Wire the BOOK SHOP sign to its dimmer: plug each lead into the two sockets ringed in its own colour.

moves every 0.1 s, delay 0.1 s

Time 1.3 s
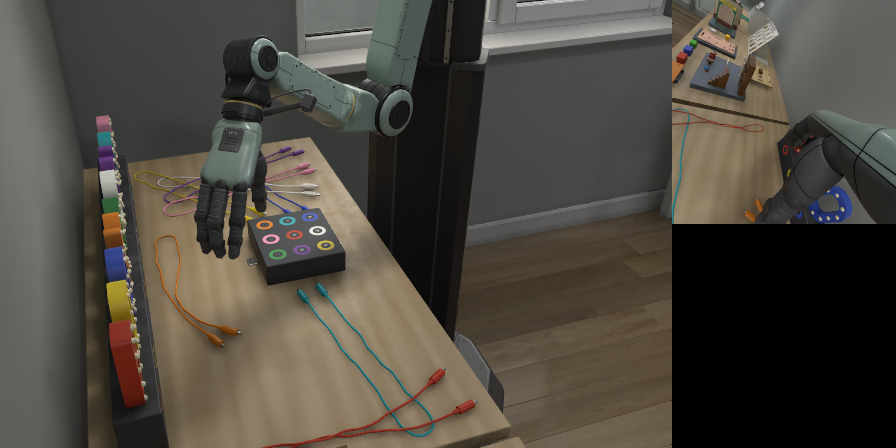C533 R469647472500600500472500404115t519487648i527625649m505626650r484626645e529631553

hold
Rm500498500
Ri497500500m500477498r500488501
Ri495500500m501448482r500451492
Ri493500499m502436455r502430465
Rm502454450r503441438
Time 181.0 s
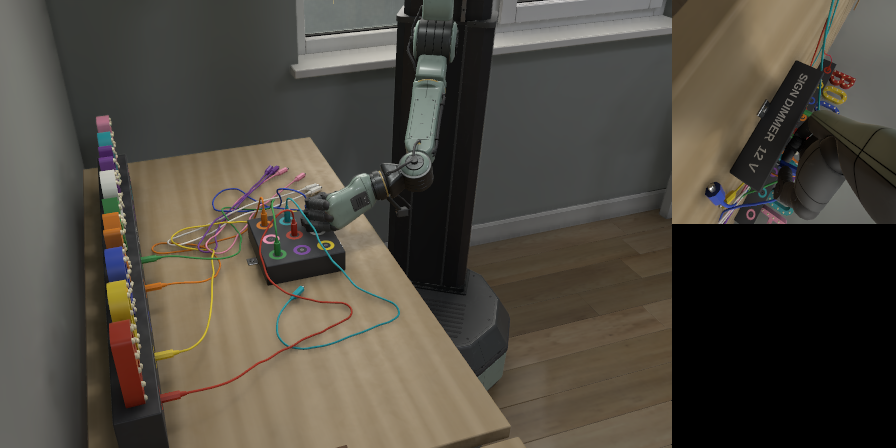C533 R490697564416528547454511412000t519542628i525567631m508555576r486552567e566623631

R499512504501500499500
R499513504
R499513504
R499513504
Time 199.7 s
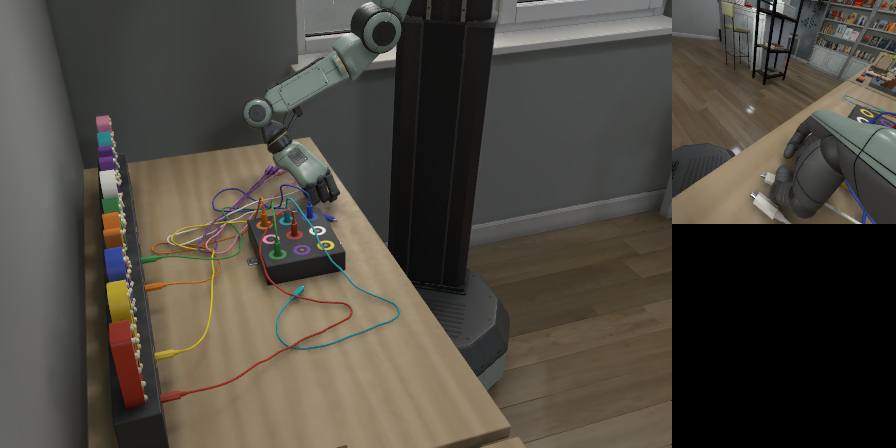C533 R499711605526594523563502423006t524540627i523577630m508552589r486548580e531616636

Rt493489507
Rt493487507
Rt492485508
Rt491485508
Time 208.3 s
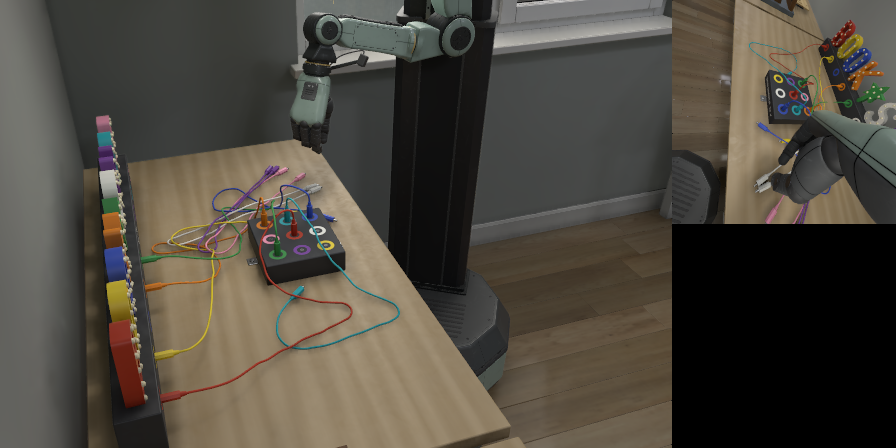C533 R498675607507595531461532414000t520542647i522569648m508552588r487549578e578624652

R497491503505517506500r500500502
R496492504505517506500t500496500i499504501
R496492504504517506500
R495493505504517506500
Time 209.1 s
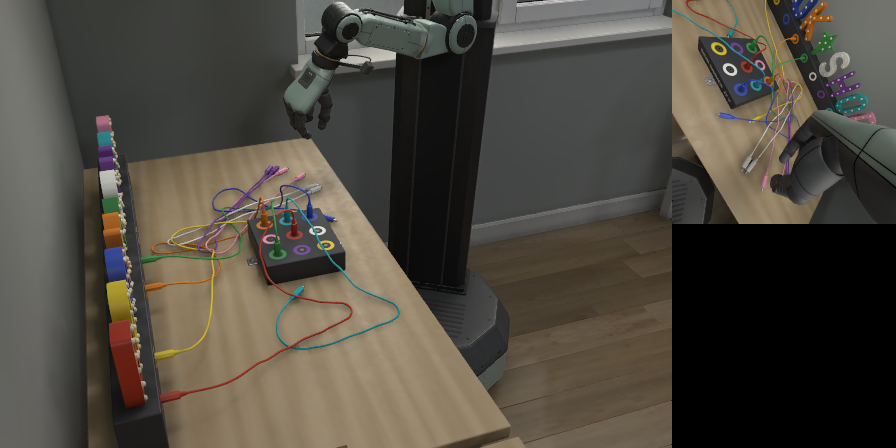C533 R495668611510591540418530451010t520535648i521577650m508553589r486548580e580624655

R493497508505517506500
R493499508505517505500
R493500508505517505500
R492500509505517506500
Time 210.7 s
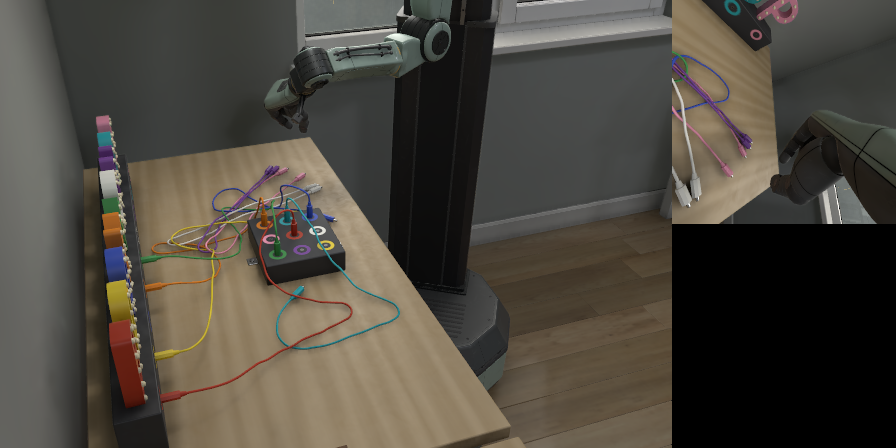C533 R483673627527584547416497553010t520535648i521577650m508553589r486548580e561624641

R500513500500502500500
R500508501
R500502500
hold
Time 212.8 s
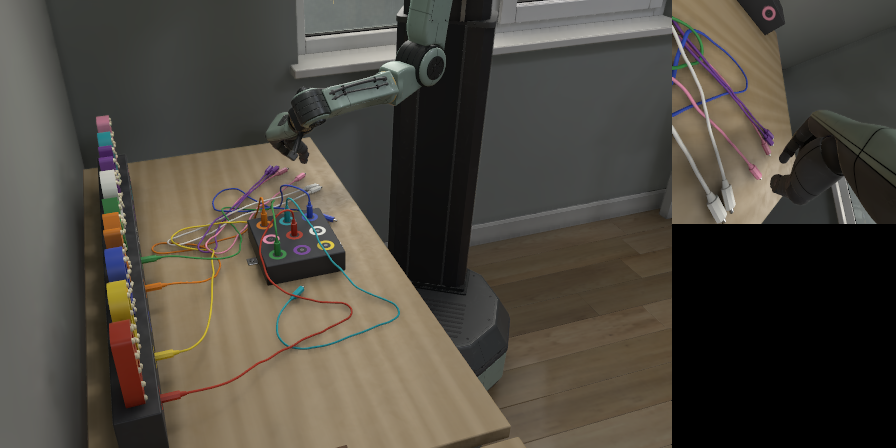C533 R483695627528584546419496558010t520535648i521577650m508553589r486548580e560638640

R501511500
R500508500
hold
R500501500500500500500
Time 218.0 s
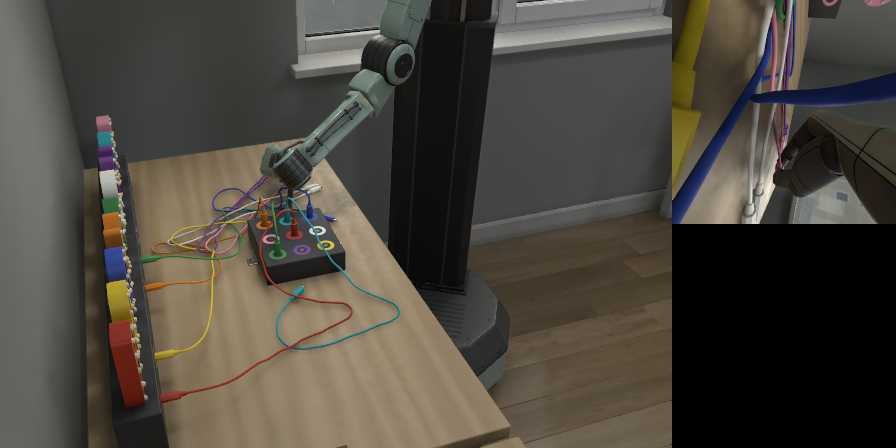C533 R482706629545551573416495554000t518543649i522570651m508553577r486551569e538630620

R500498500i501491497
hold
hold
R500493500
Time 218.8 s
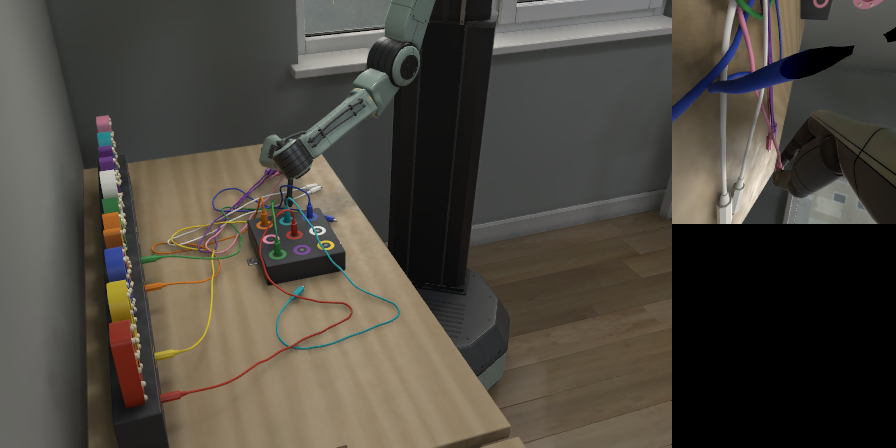C533 R481698629543550575415495552000t519542649i522570651m508554576r486551568e542632623

R500465498504488495500t502512497i502489497
R499464498504485494500t502513496i502487496
R497464498505483494500t502514496i502486496
R490467498506482494500t502515495i502484494
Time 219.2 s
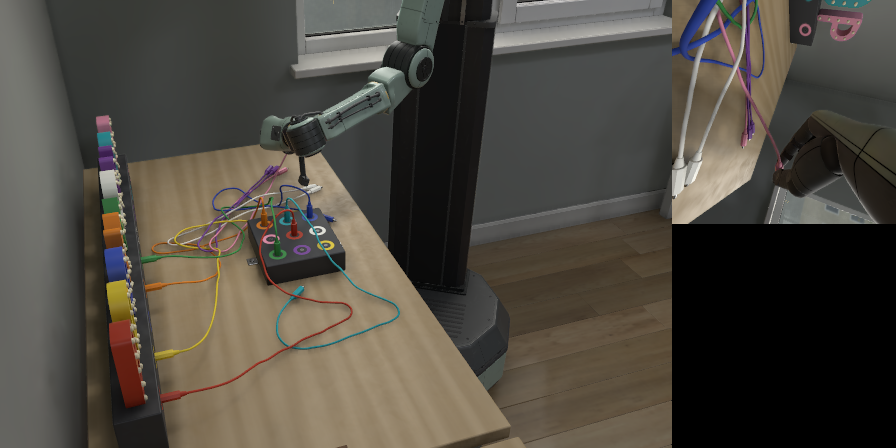C533 R480683628530544584406500534000t519543649i522570651m508554576r486551568e551636630

R483473497505482494500t502517495i502482494
R478480496505483494500
R475486496505483495500t503516495i503483494
R473490496505482495500
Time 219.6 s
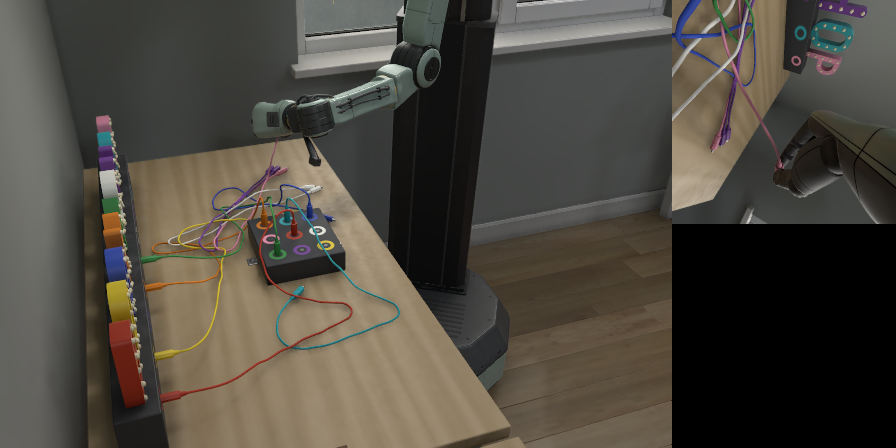C533 R472672627510536593401507508000t518544649i521570651m508554576r486551568e556637634

R473493496505482494500
R474495496505482494500
R474496497504482494500
R474498497504482495500
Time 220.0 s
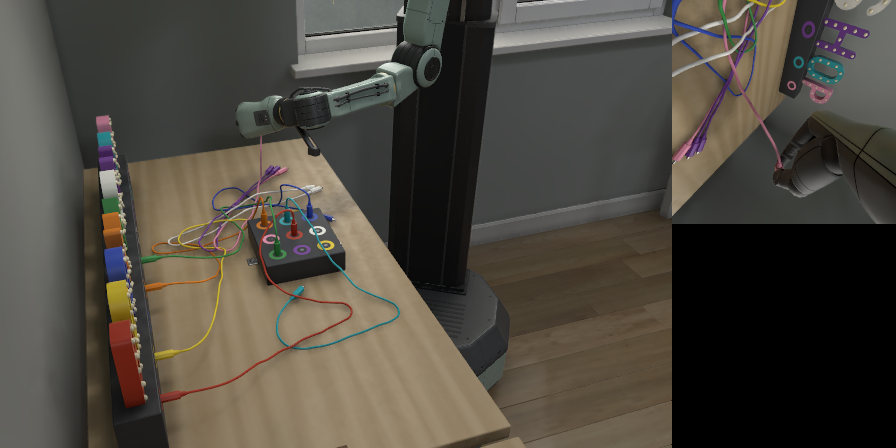C533 R459668625488529595403517483000t519544649i522570651m508554576r486551568e557638636

R475499497504482495500
R475499498504482494500
R475500498504482494500
R475501498504482494500
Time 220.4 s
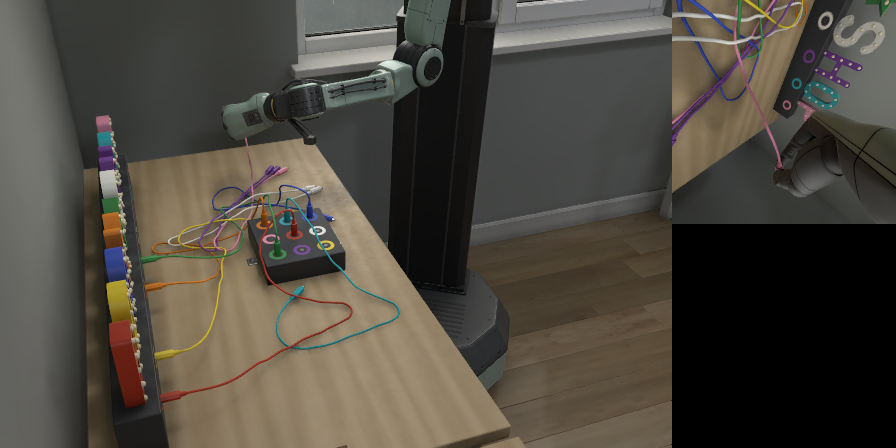C533 R447667624466525591412527460000t519544649i522570651m508554576r486551568e558638638

R474501498504481494500
R474502498503481494500
R475502498503482495500
R474502499504482495500
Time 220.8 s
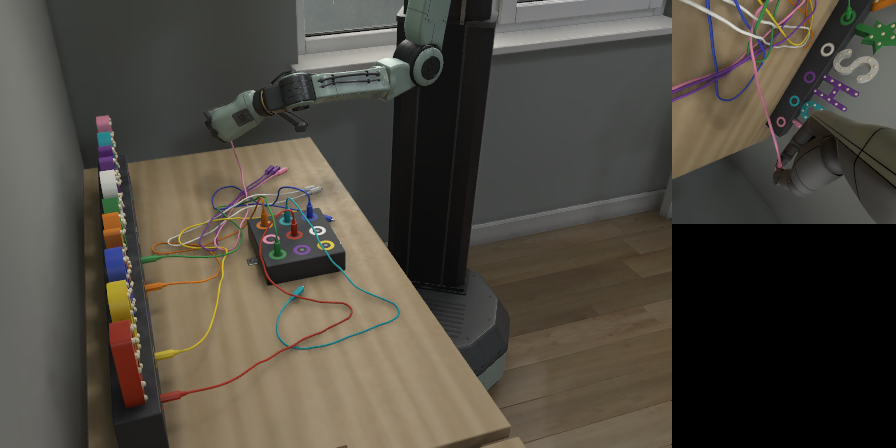C533 R434668623445524580429538440000t519544649i522570651m508554576r486551568e558638641

R473503499504482494500
R473504499504482493500
R474505499503482494500
R474506499503483494500
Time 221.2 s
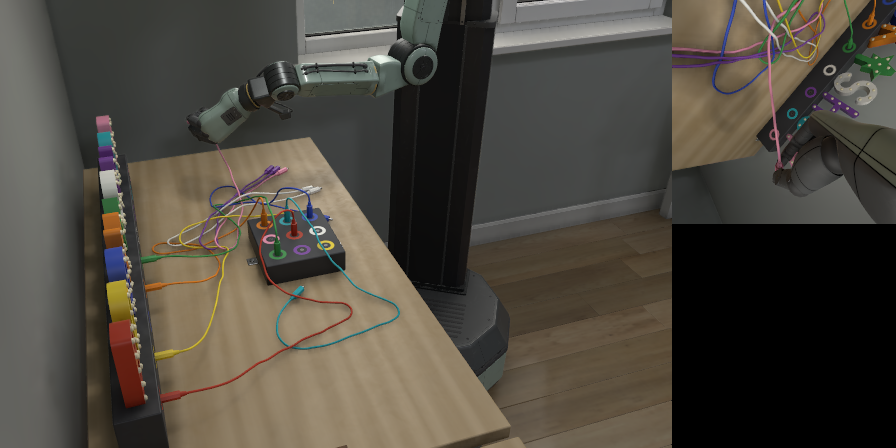C533 R422669622428525565451548427000t519544649i522570651m508554576r486551568e555638641

R474507499504484494500
R474509500504484495500
R475511500503483495500
R477516500503483494500
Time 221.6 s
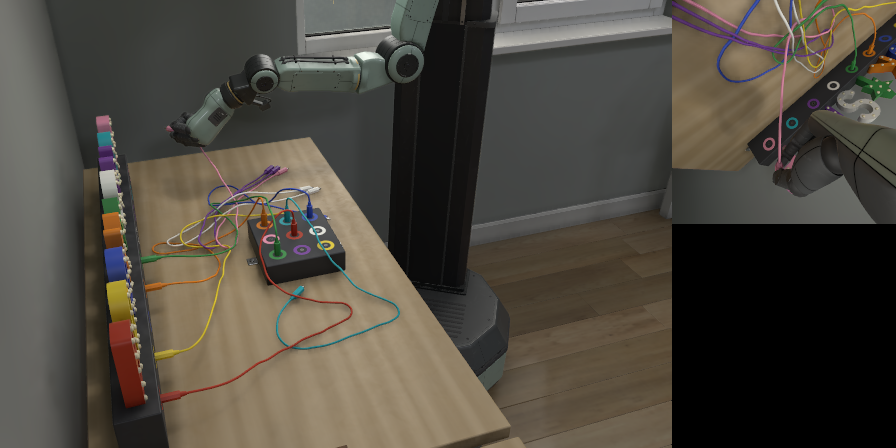C533 R410673621416528547474555421000t519544649i522570651m508554576r486551568e547636641

R480522500504483494500
R487529501504483494500
R492533502504483494500
R491535501504483494500
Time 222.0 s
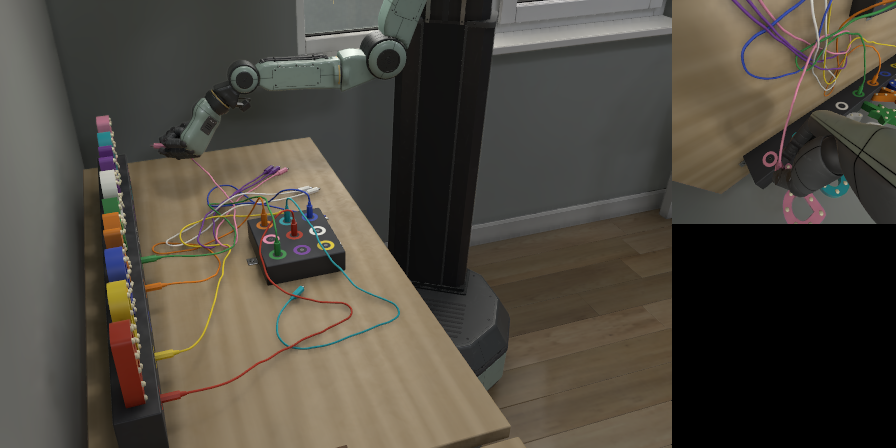C533 R402684620410534527499561421000t519544649i522570651m508554576r486551568e537634642

R488534499504484494500
R482526497503487495500
R478515495502491497500
R481506494501495498500
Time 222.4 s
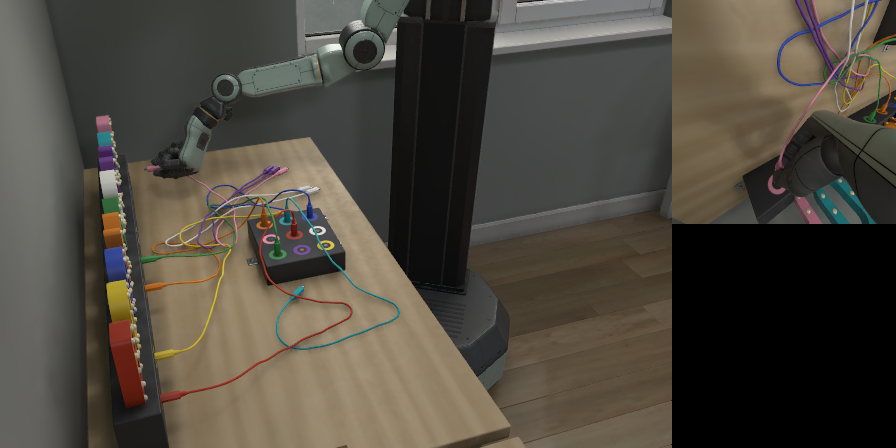C533 R396697619408539510520564426000t519544649i522570651m508554576r486551568e524628643

R488502496
R495500498500499499500
R498500499t502512496i502487496m500500499r500501499
Rt502508498i501492498
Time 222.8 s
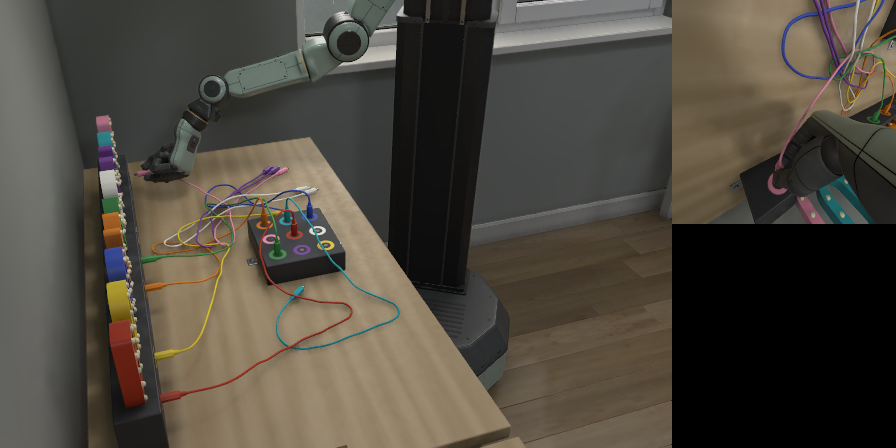C533 R391698617409540507523564427000t519544649i522570651m508554576r486551568e515623642

hold
Ri501491497m500500501r500499501
hold
hold
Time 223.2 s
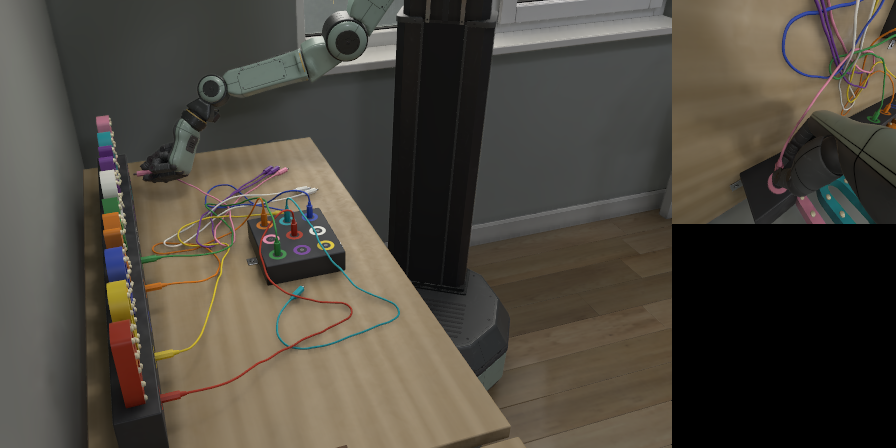C533 R391698617409540507523564427000t520543649i521571651m508554576r486552568e514622642

hold
R498499500500499500500
R496498500500499501500t499508497
R495499500500499501500
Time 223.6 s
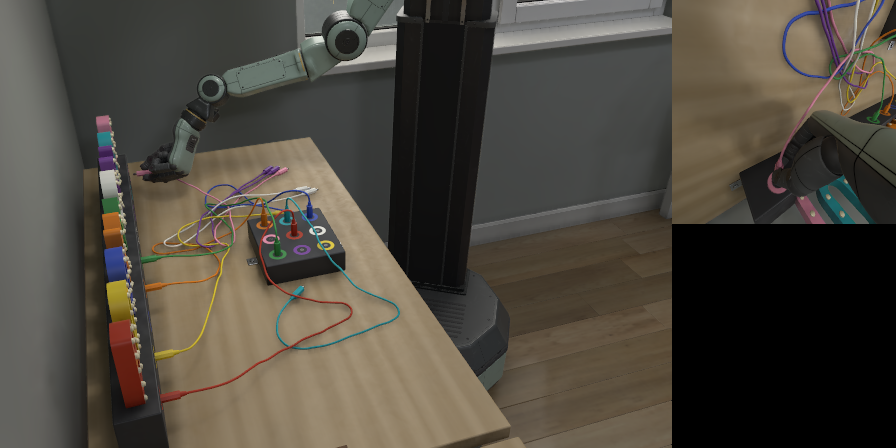C533 R390698617409540506524564427000t520543649i521571651m508554576r486551568e513622642

R496500500
R496499500500499500500
R497499499
R497500499
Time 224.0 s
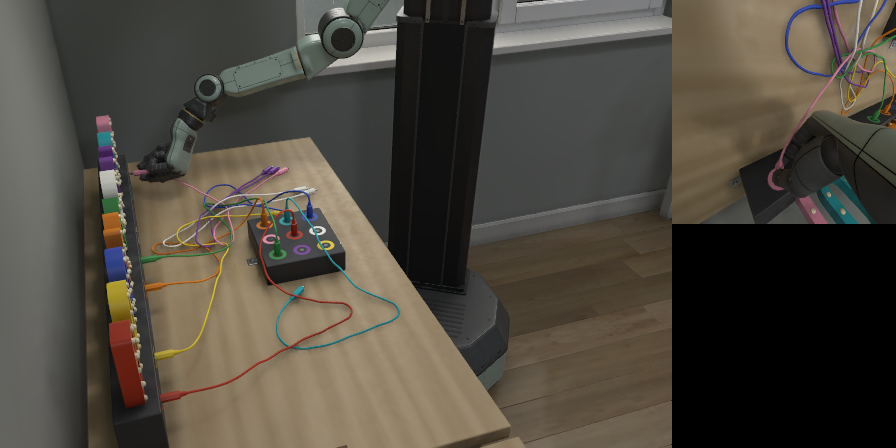C533 R388698617408540505524565428000t520543648i521571651m508554576r486551568e511620642

R498501499
R497500499
R496499499t499509498i502488497
R495499499t499511497i502487496
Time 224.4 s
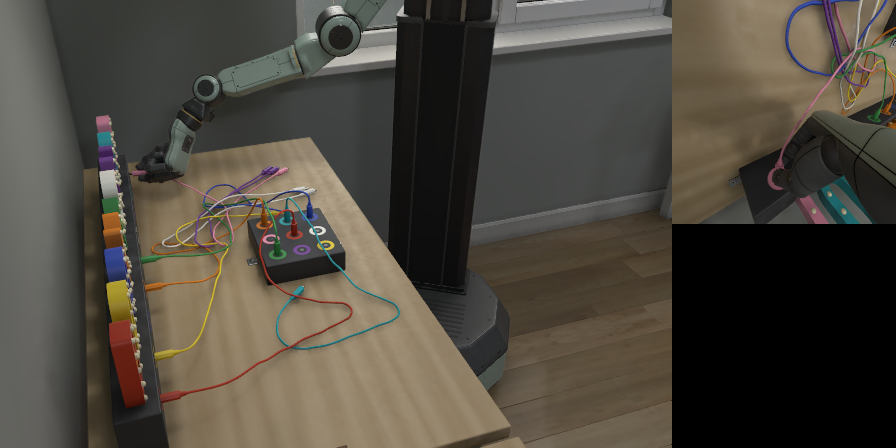C533 R388698617408540505524564428000t520544648i521571651m508554576r486551568e510619642

R495499499t500512496i503485495
R494499499t500514496i503484495r500501499
R494499499t500515495i503482494m500500499
Rt499516495
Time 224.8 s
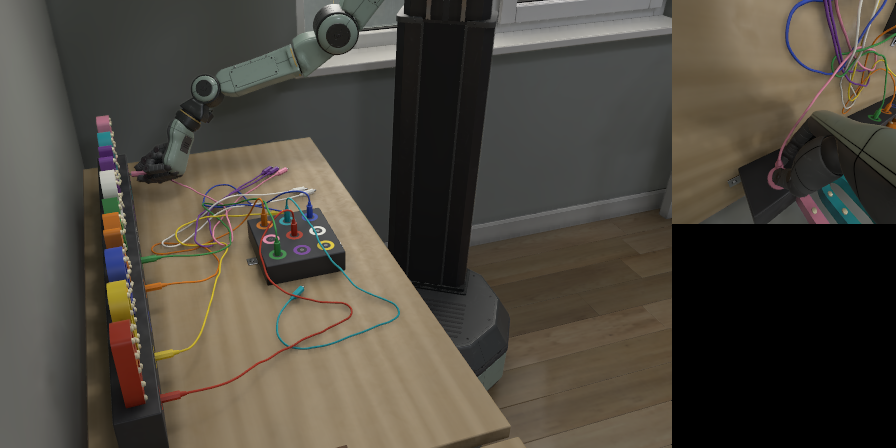C533 R387698616408540505524564428000t520544648i522571651m508554576r486552568e508618641

Rt499515495
hold
hold
R495498499t500523491i504474489m500500501r500499501
R494497499t501528488i505469486
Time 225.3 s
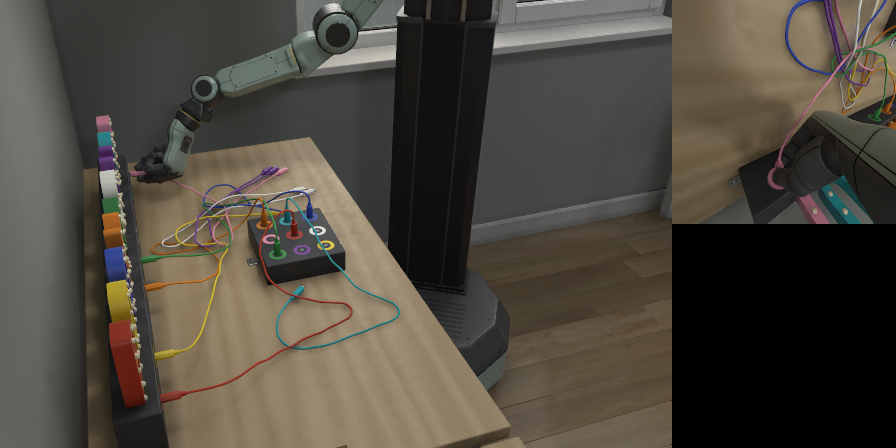C533 R387698616409540505524564428000t520545648i522571651m508554576r486552567e508618641

R492497500i506469486
R492497500
R492497499m500500499r500501499
R491497499
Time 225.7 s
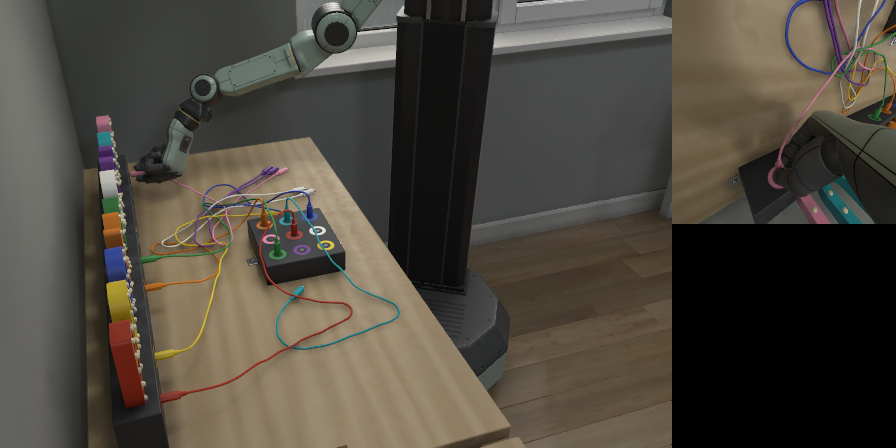C533 R386698616409540505525564428000t520545648i522571651m508554576r486551568e507617641

R490497498
R490497498
R491497499
R491497499
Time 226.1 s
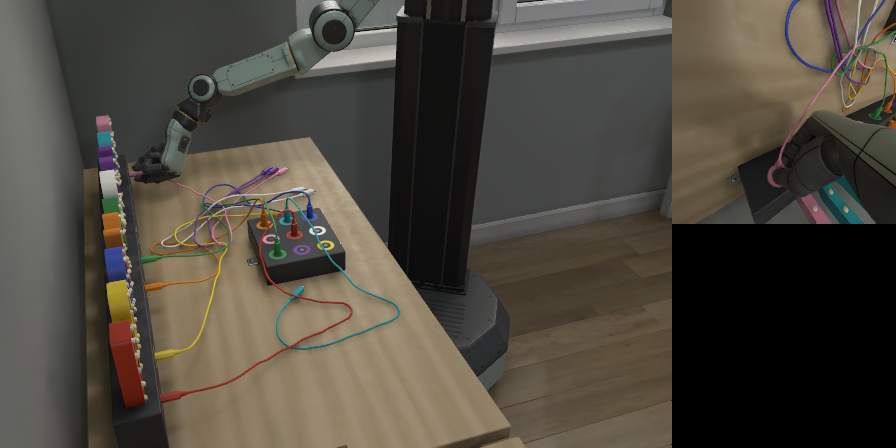C533 R385698616409540505525564428000t520545648i521570651m508554576r486552567e505616641

R490497498
R489498498t503527489i506468486
hold
hold
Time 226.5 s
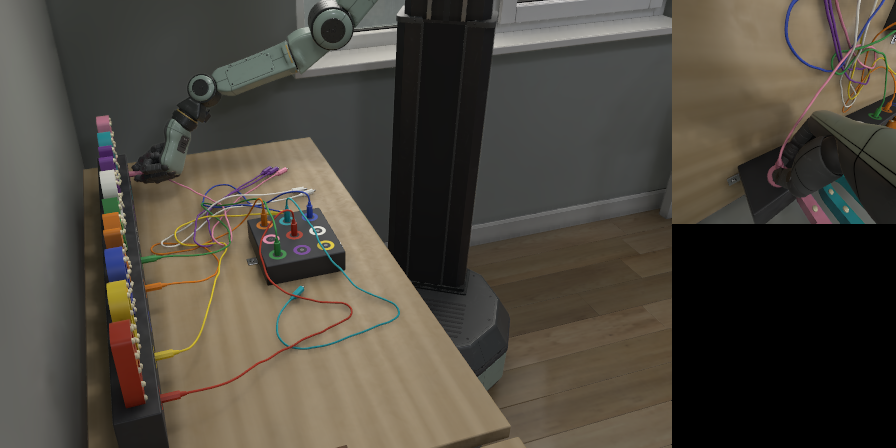C533 R385698616409541505525564428000t520545648i521570651m508554576r486552567e504615641

hold
R489497497t503531486i506466484
Rt504532486i507465483
R488498498
R488499499
R487498500
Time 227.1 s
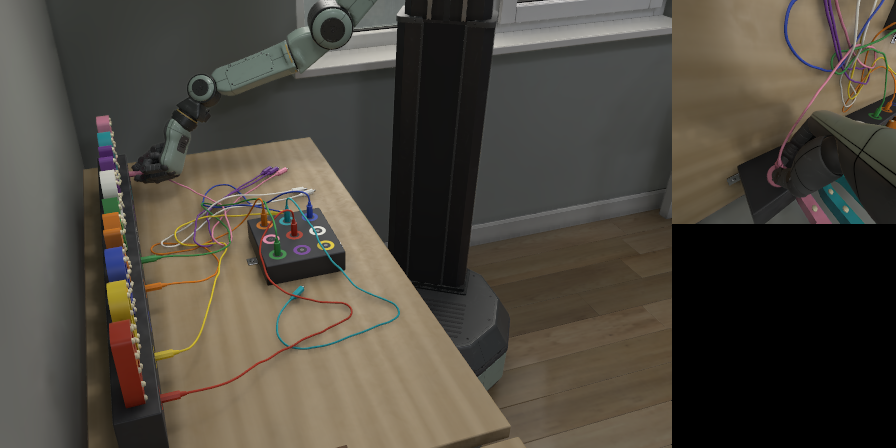C533 R385698616409541505525564428000t521545648i522570651m508554575r486552567e504615641

R486497500
R486495499
R487495498
R486496497
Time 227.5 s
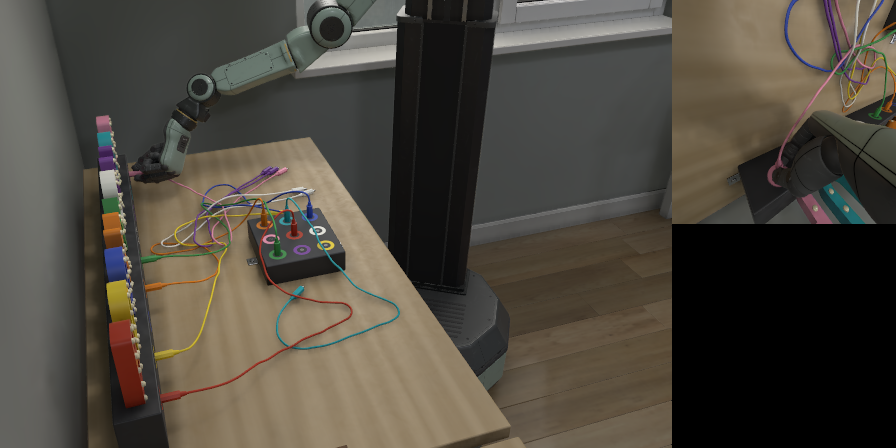C533 R385698616409541505525564428000t521545648i522570651m508554575r486552567e504614641

R486497498
R486497498
hold
hold
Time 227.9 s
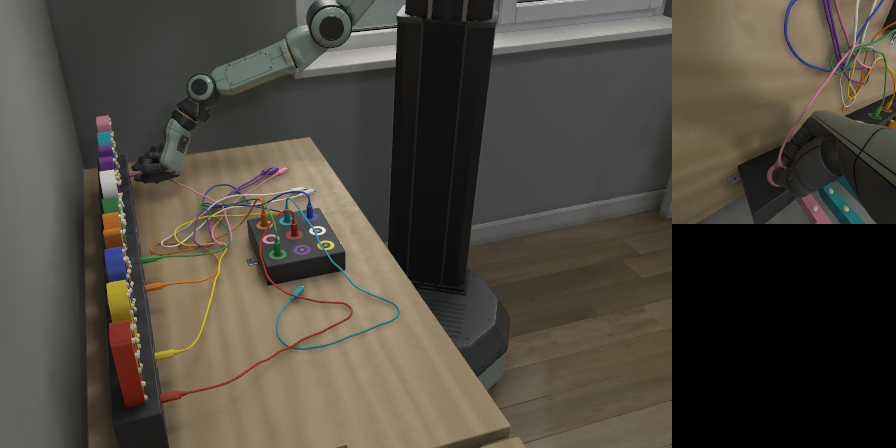C533 R385698616409541505525564428000t521545648i522570650m508554575r486552567e503614641

R486497497
hold
R486498498
R485499499
R485498500
R485497501
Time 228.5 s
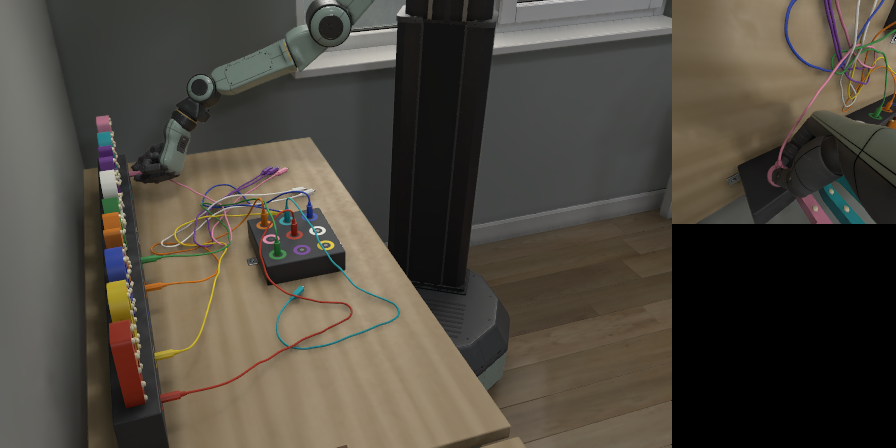C533 R385698616409541505525564428000t521544648i522569650m508554575r486552567e503614641

R485496500
R485495499
R485496498
R485497498
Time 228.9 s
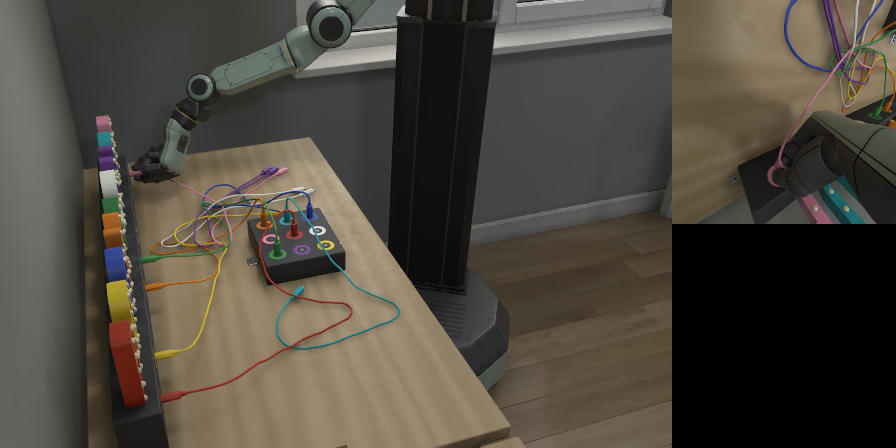C533 R385698616409541505525564428000t521544648i522569650m508554575r486552567e503614641

hold
hold
R485497498
R485498497
R485499498
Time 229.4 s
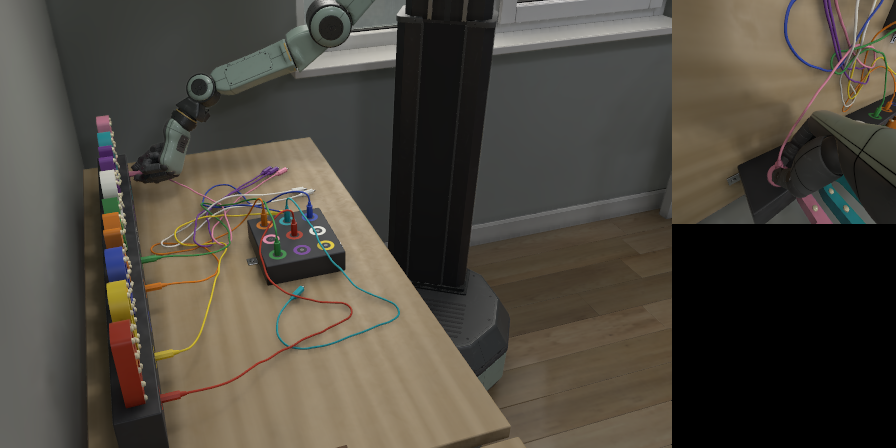C533 R385698616409541505525564428000t521544648i522569650m508554575r486552567e503614641

R484499500
R484499501
R484497501
R484496500
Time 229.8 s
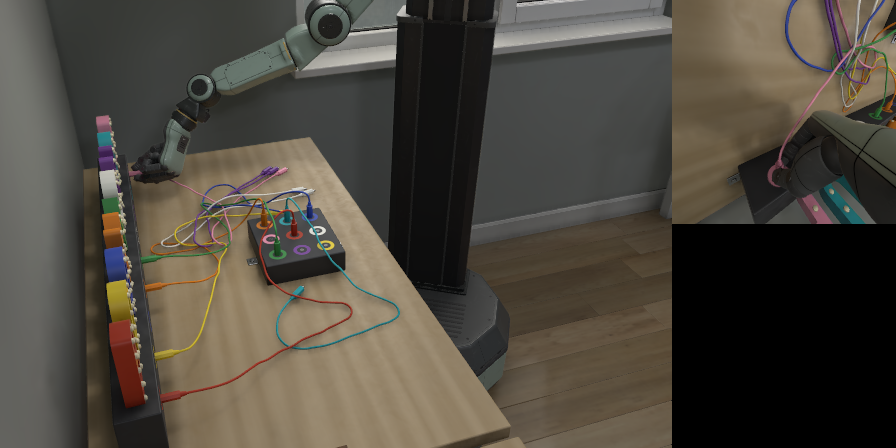C533 R385698616409541505525564428000t520544648i522569650m508554575r486552567e502613641

R484495499
R484496498
R484497499
R484498499
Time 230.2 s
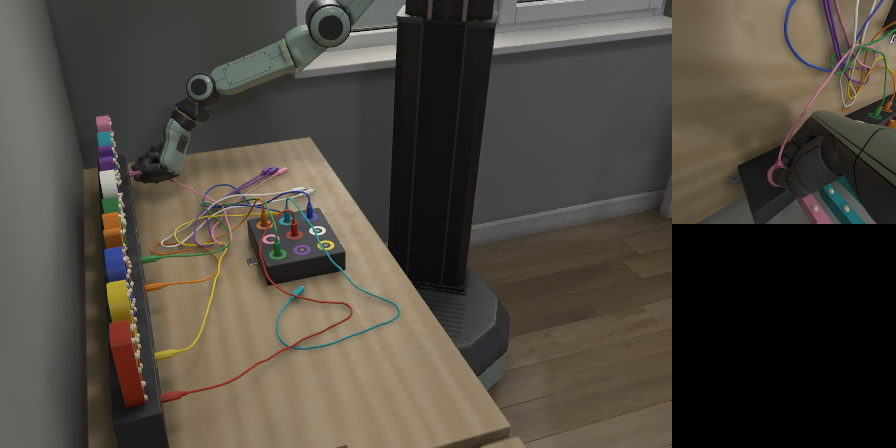C533 R385698616409541505525564428000t521544648i522569650m508554575r486552567e503614641

hold
hold
R491498501t502526490i505474489
R497497503t501509497i502491497
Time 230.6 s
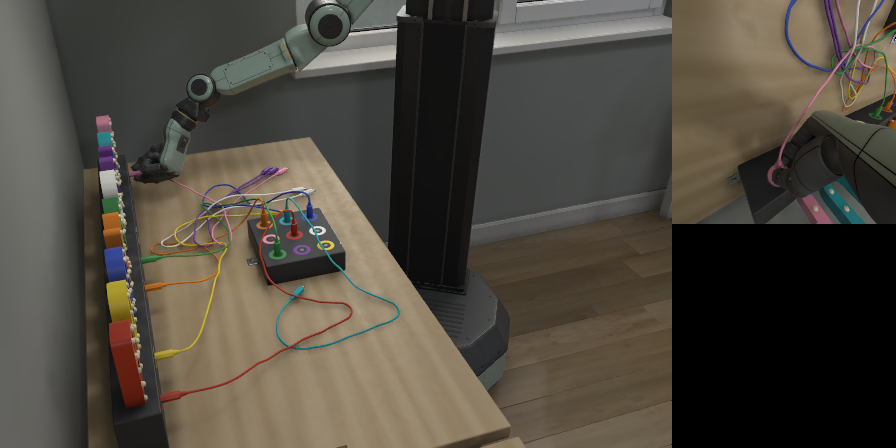C533 R385698616409541505525564428000t521544648i521569650m508554575r486552567e502613641

R498498503t500499500i500499500
Ri500499500
R498497502t501499500i500500499
R499497501t501499500i500499499
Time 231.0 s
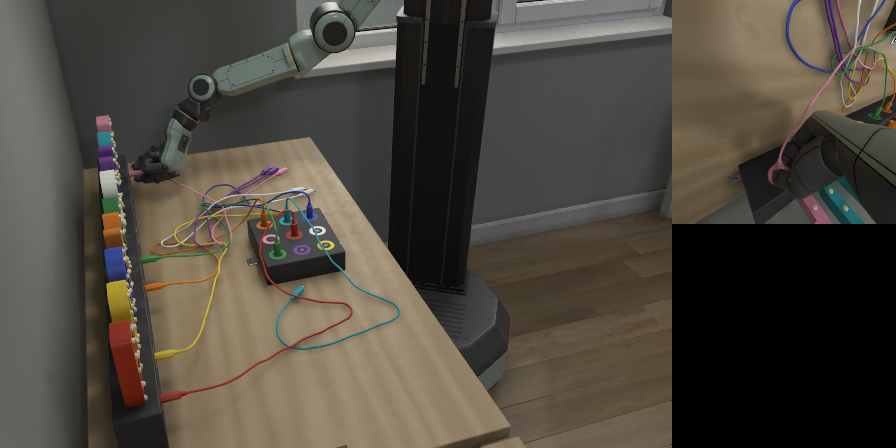C533 R385697616408540505525564428002t520543648i521572651m508554575r486552567e506617641

R500495498t500497500i500500499
R503493496t500494500i500503499m500498503r500498503
R510490496t499494500i499504499m500499505r500497507
R518489496m500499509r500497508
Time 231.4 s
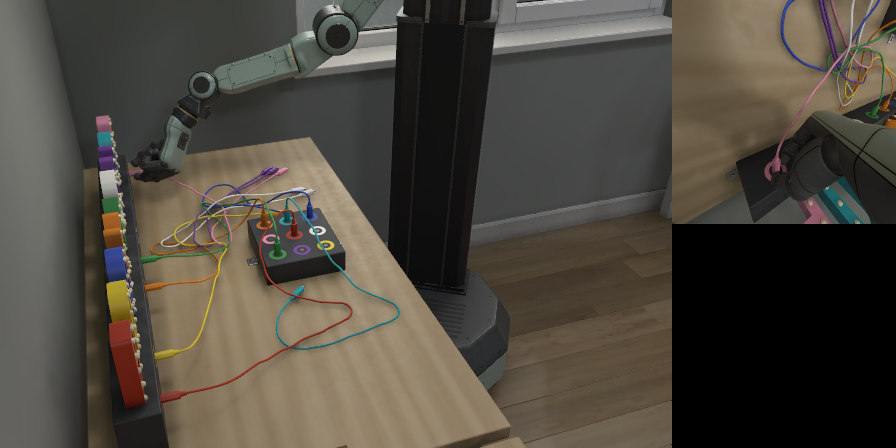C533 R386695616408540505524565428006t520539648i521575650m508553577r486551569e508618641

R520489496i500501500m500500508r500498508
R519490498m500500504
R514494499m500500503r500500504
R508497499m500500503
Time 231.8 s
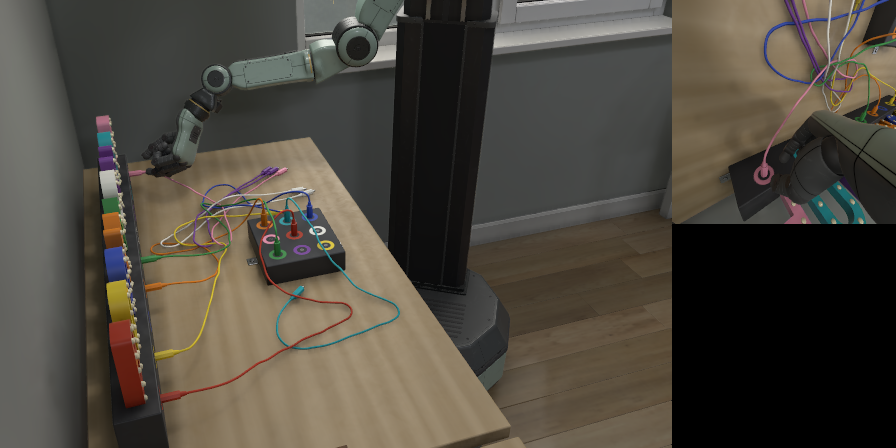C533 R394690614408540505524564428010t520536648i521578650m508552585r486548578e520626642

R504499500
Rm500500503
R500500500
hold
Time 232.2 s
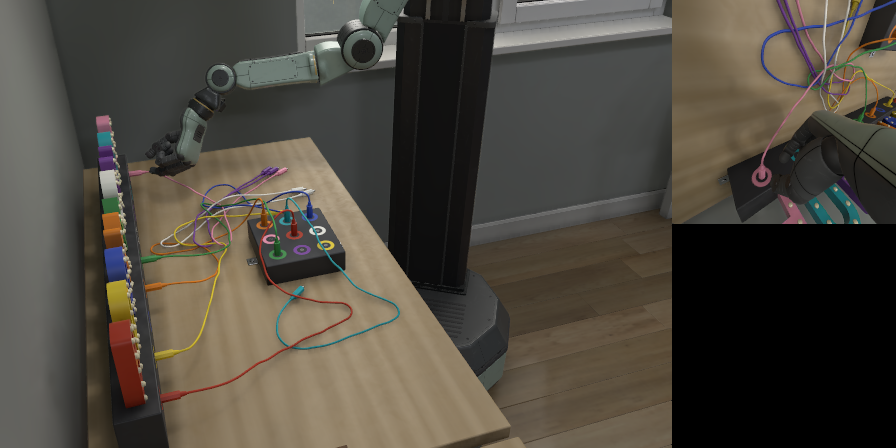C533 R396690614408540505524565428010t520536648i521577650m508552589r486548580e523627642

hold
hold
R500494500
R500487500
R500485500
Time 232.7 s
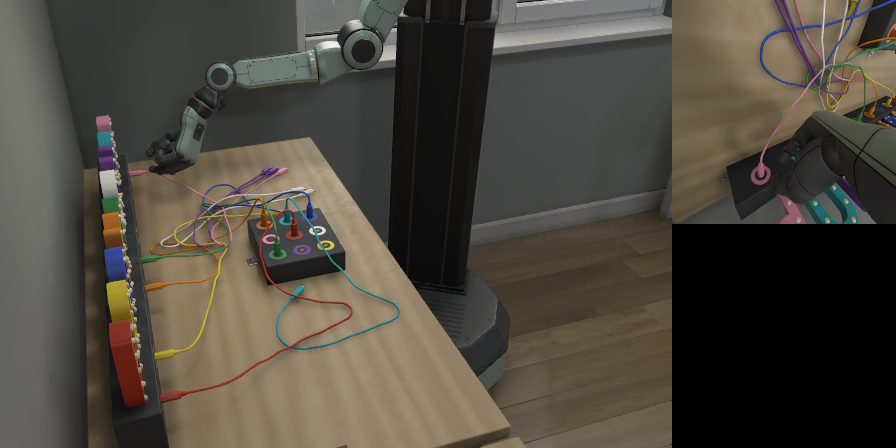C533 R396688614408540505524565428010t520536648i521577650m508552590r486548580e523627642

R500487500
R500493500
R500498500
hold
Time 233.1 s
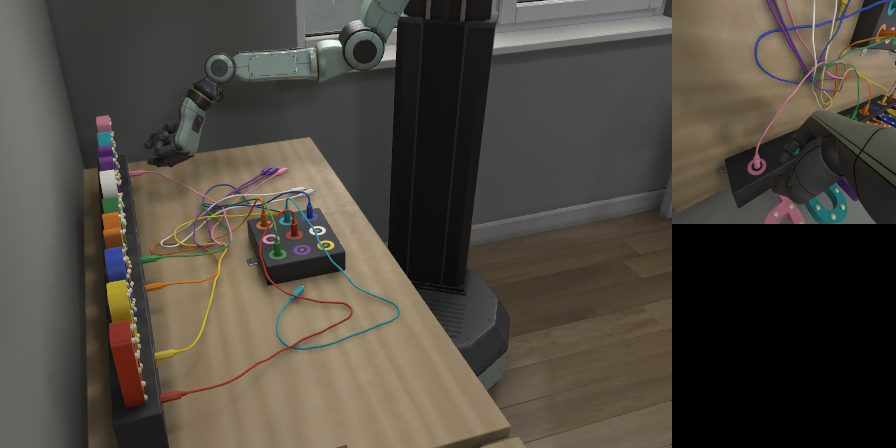C533 R396684614408540505524565428010t520536648i521577650m508552590r486548580e524628642

hold
R500502500
R500509500e501509500
R500516500e501517500
R501518500e501520500
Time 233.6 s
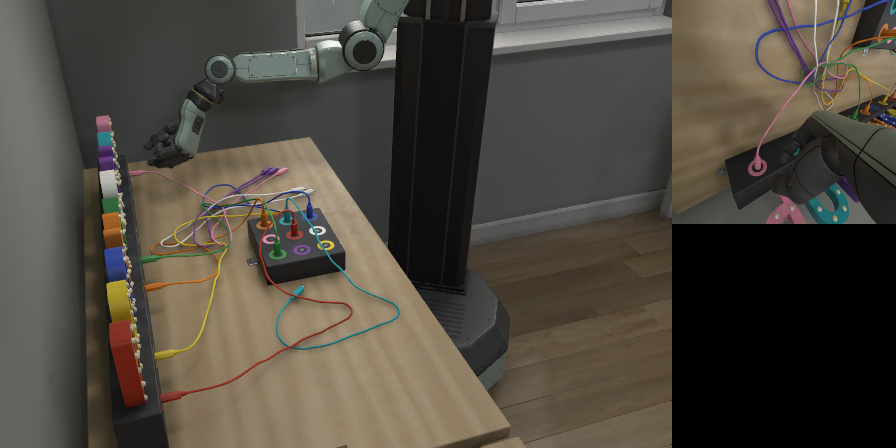C533 R396685614408540505524565428010t520536648i521577650m508552590r486548580e523629642

R500513500e501515500
hold
hold
hold
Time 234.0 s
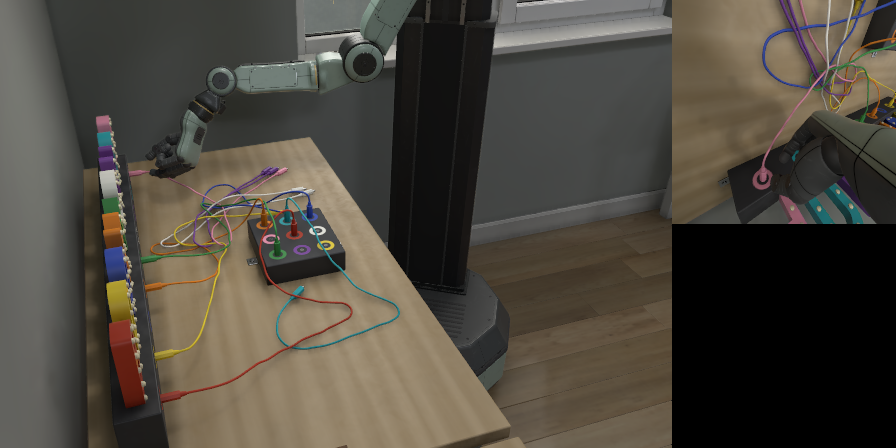C533 R396691614408540505524565428010t520536648i521577650m508552590r486548580e524636642

hold
hold
R501494500
R502486501500501500500
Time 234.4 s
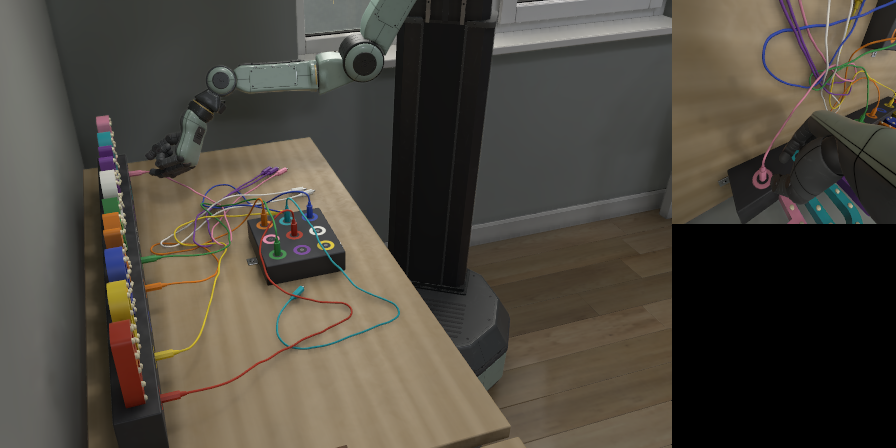C533 R396691614408540505524565428010t520536648i521577650m508552590r486548580e524635642

R503480501498504501500
R505478500496507502500
R510478501495511502500
R515480503494515502500
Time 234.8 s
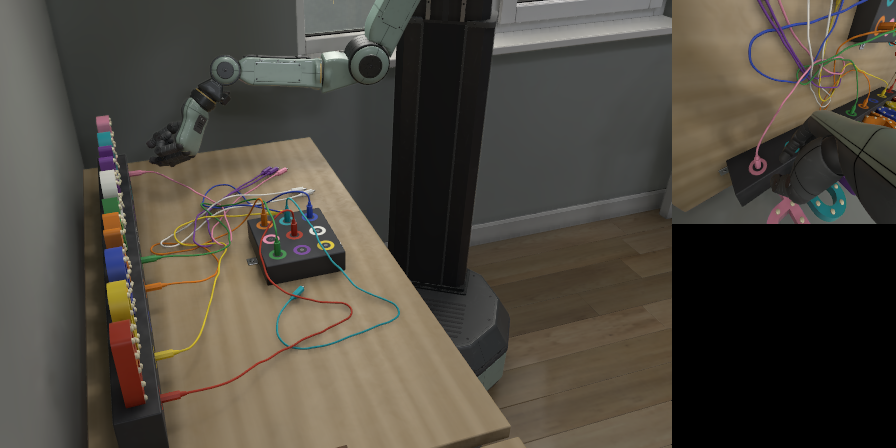C533 R398682615408538510517562423010t520536648i521577650m508552590r486548580e527637642

R519486504493517503500
R520491504493517504500
R520494504493516504500
R520496504493516503500
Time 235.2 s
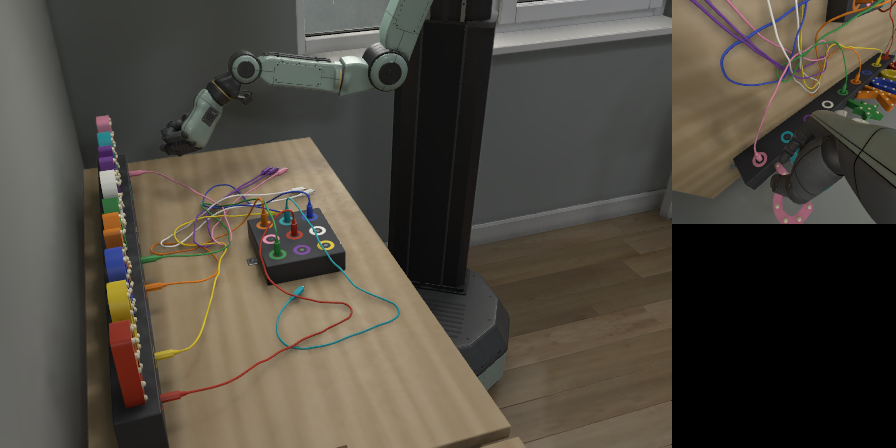C533 R406676617412537529495554416010t520536648i521577650m508552590r486548580e538641642

R519498505493517503500
R518498505493517503500
R517499504492517503500
R517499504492517503500
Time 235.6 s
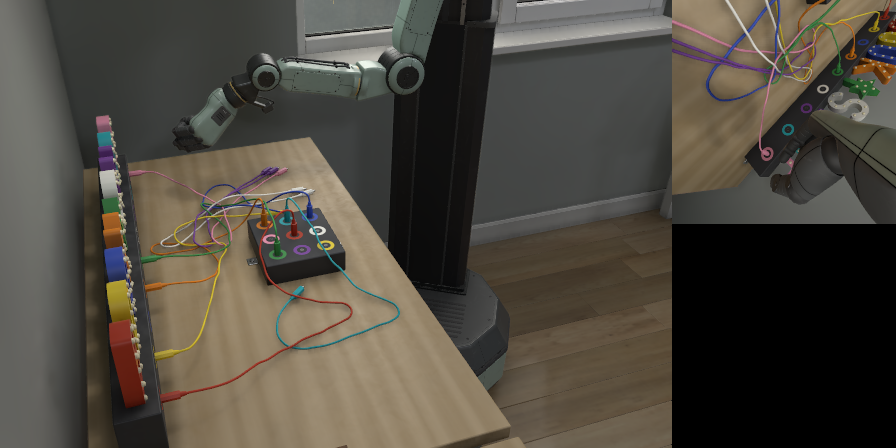C533 R415675620420537546471543415010t520536648i521577650m508552590r486548580e548644642

R517500504493517503500
R516499504493517503500
R516500504493517503500
R515499504493517503500
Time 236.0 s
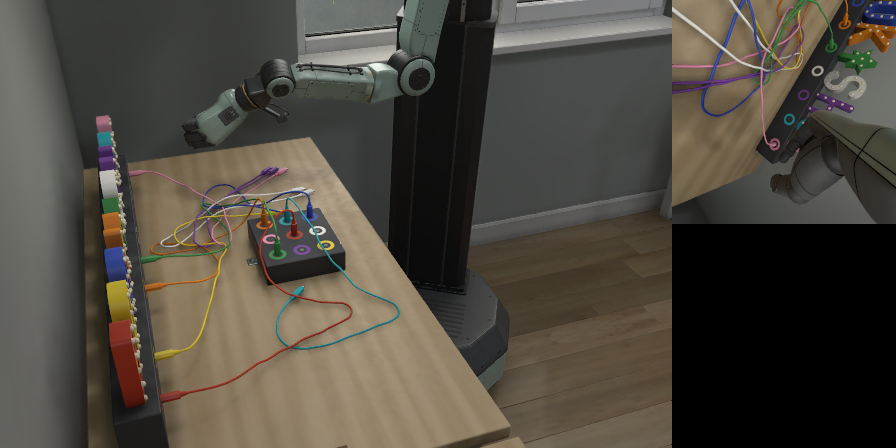C533 R423675622432540561448532421010t520536648i521577650m508552590r486548580e554645642

R515500504493517503500
R514500505493517503500
R514500505493516503500
R514499504492516503500
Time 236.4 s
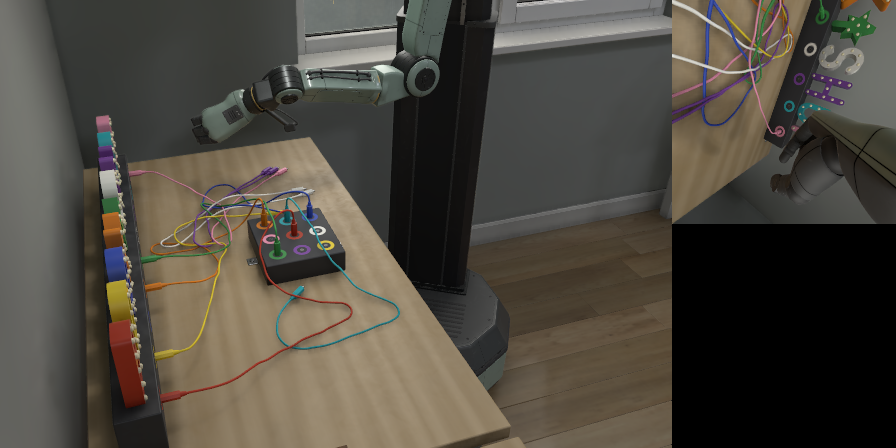C533 R430675625447544572428521434010t520536648i521577650m508552590r486548580e557646642

R515499505492517503500
R515499505493517502500
R514500505493517502500
R514500505493517503500
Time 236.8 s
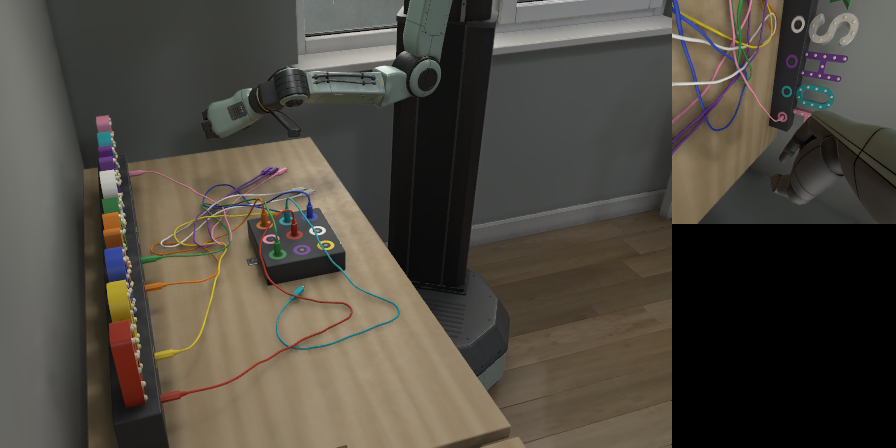C533 R437675627464551578413511452010t520536648i521577650m508552590r486548580e557646641

R514500505493517503500
R514501506493517502500
R515501506493517502500
R515502507493517502500
